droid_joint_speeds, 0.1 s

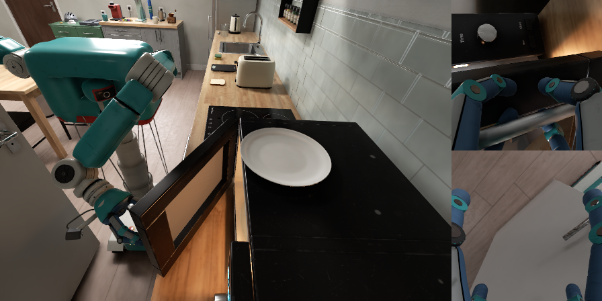R joints 2 127 0 77 -54 99 81, 326 -600 1258, 0 0 -100, 0 100 0, 126, tips 0 -73 123, 72 0 123, 0 72 123, -72 0 123. L joints 102 34 -122 74 -119 87 -7, 634 352 1065, 43 81 -40, 48 -58 -66, 32, tips 0 24 123, 22 0 123, 0 -22 123, -23 0 123. Torso joints 504. Camera 871 514 1510, -77 2 -64, -1 100 4

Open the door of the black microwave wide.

[-0.03, 0.00, 0.01, -0.01, 0.01, -0.01, -0.01, 0.00, 0.000, 0.000, 0.000, 0.000, 0.000, 0.000, 0.000, 0.000, 0.000, 0.000, 0.000, 0.000, 0.00, -0.03, 0.01, 0.02, 0.01, 0.04, 0.02, 0.73, 0.000, 0.000, 0.000, 0.000, 0.000, 0.000, 0.000, 0.000, 0.000, 0.000, 0.000, 0.000, 0.000]
